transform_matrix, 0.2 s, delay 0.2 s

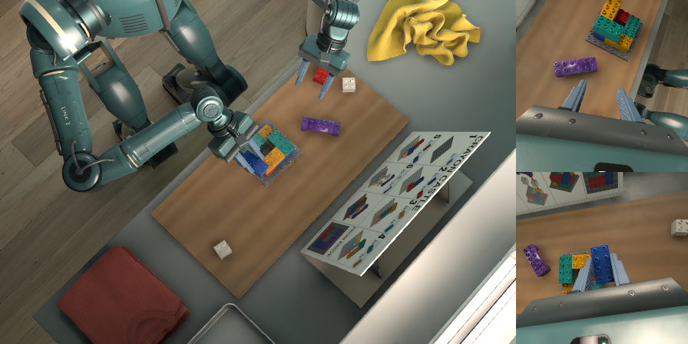R 516 -55 100, 59 10 -80, 17 -99 0, 30. L 464 182 84, 15 -56 -81, -97 -26 0, 54. Base. Camera 951 -405 1711, -24 20 -95, 68 74 -2
right matrix: 0.789 0.170 0.590 0.516 0.136 -0.985 0.103 -0.055 0.599 -0.001 -0.801 0.100; gripper: 0.030
left matrix: 0.215 -0.965 0.149 0.464 -0.785 -0.261 -0.561 0.182 0.581 0.004 -0.814 0.084; gripper: 0.054
base: 0.000 0.000 0.000

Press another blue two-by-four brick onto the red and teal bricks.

right matrix: 0.800 0.052 0.597 0.480 0.041 -0.999 0.033 -0.026 0.598 -0.002 -0.801 0.087; gripper: 0.020
left matrix: 0.296 -0.936 0.193 0.445 -0.779 -0.353 -0.519 0.243 0.553 0.003 -0.833 0.074
